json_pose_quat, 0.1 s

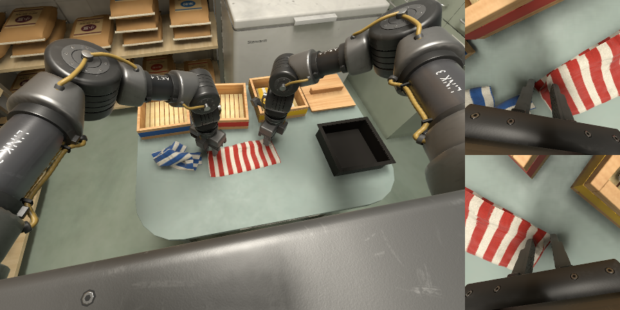R 523 -223 21, 0 0 -100, 73 -68 0, 28. L 514 -6 22, 0 0 -100, -68 -73 0, 28. Camera 115 -12 681, 48 -9 -87, -18 -98 0
{"right": {"position": [0.523, -0.223, 0.021], "rotation": [0.002, -0.917, -0.398, 0.002], "gripper": 0.028}, "left": {"position": [0.514, -0.006, 0.022], "rotation": [0.001, -0.930, 0.367, -0.001], "gripper": 0.028}}

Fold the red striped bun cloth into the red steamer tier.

{"right": {"position": [0.531, -0.231, 0.025], "rotation": [0.001, -0.917, -0.398, 0.002]}, "left": {"position": [0.521, 0.001, 0.025]}}
